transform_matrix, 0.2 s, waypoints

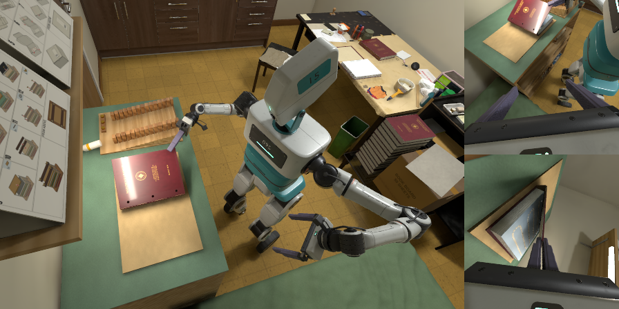R 404 -350 130, 88 38 -27, 13 35 93, 4. L 307 293 259, 13 -58 -80, -93 -35 10, 128. Base. Camera 737 350 1151, -44 -40 -80, -77 63 12
right matrix: -0.449 0.131 0.884 0.404 0.856 0.348 0.383 -0.350 -0.257 0.928 -0.268 0.130; gripper: 0.004
left matrix: 0.338 -0.931 0.135 0.307 -0.736 -0.351 -0.579 0.293 0.587 0.097 -0.804 0.259; gripper: 0.128
base: 0.000 0.000 0.000

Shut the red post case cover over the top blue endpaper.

right matrix: -0.304 0.138 0.943 0.395 0.916 0.316 0.249 -0.365 -0.263 0.939 -0.223 0.118; gripper: 0.005
left matrix: 0.338 -0.931 0.135 0.306 -0.736 -0.351 -0.579 0.293 0.587 0.097 -0.804 0.259
